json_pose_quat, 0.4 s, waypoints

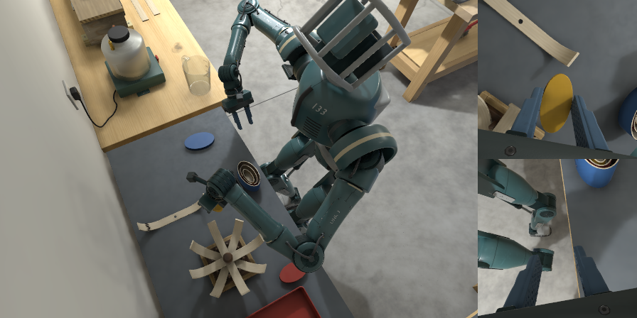R 272 -166 76, -13 55 -83, 97 25 1, 40. L 484 139 131, 15 -21 -97, -82 -57 -1, 35. Base. Camera 512 557 1093, -14 -49 -86, -95 30 -1
{"right": {"position": [0.272, -0.166, 0.076], "rotation": [0.230, -0.586, -0.755, -0.185], "gripper": 0.040}, "left": {"position": [0.484, 0.139, 0.131], "rotation": [0.057, 0.879, -0.460, 0.116], "gripper": 0.035}, "base": [0.000, 0.000, 0.000]}

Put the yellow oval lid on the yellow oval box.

{"right": {"position": [0.273, -0.166, 0.076]}, "left": {"position": [0.370, 0.075, 0.084], "rotation": [0.081, 0.786, -0.605, 0.101], "gripper": 0.031}}
